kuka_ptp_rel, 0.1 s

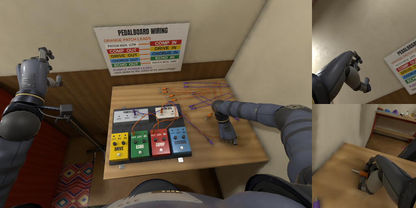R joints 52 43 -100 60 77 -89 -144, 365 -467 -4, -2 -45 -89, -100 5 0, 13, tips 17 27 106, 17 67 108, 7 43 74, -10 41 66, -21 39 59. L joints -5 41 1 139 -11 -40 49, 521 285 438, 86 0 -51, -51 0 -86, 33, tips 16 -14 110, 15 -80 110, 6 -43 74, -10 -40 66, -21 -39 60. Torso joints 867. Base. Head -6 55. Camera 121 -7 747, 57 -6 -82, -11 -99 0

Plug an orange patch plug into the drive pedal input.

R: GRIP(12.8)
R: SET_thumb({thumb_x 0.1, thumb_y 1.8, thumb_z -0.2})
R: SET_index({index_x 0.9, index_y -1.7, index_z 0.0})
L: GRIP(33.0)
